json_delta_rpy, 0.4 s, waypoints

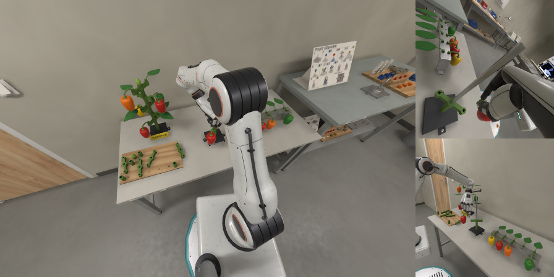R 547 60 215, -10 0 -99, -48 -87 5, 0, tips 22 53 175, 23 81 176, 10 63 90, -14 60 80, -31 59 72. Base. Camera 16 151 801, 60 -6 -80, -9 -100 0

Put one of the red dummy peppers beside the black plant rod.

{"arm": {"position": {"x": 22.7, "y": 15.6, "z": -27.7}, "rotation": {"roll": 0.3, "pitch": -1.0, "yaw": -4.1}, "thumb": {"thumb_x": 2.0, "thumb_y": 16.1, "thumb_z": -5.3}, "index": {"index_x": 2.7, "index_y": -16.6, "index_z": -6.3}, "middle": {"middle_x": -0.1, "middle_y": 0.0, "middle_z": -0.1}, "ring": {"ring_x": -0.2, "ring_y": 0.4, "ring_z": -0.1}, "little": {"little_x": 0.6, "little_y": 0.0, "little_z": -0.1}}}
